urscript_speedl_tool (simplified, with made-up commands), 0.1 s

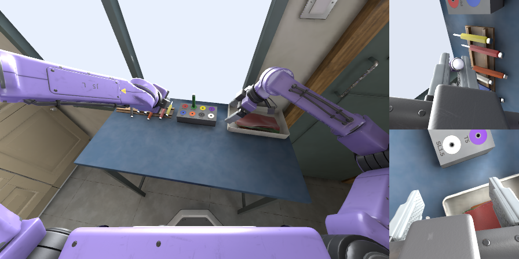R 163 409 420, -44 87 23, 32 -9 94, 93. L -130 372 450, 10 69 72, -48 67 -57, 15. Base. Head 0 52. Camera 518, 0 79 62, 100 0 0

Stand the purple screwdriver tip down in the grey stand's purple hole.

right: speedl(in_tool([0.000, 0.000, 0.000, 0.00, 0.00, 0.00]), a=5)
right: rq_move(4)
left: speedl(in_tool([0.089, -0.041, -0.005, -0.03, 0.02, -0.56]), a=5)
left: rq_move(254)
set_base([0.000, 0.000, 0.00])
set_head([0.00, 0.00])
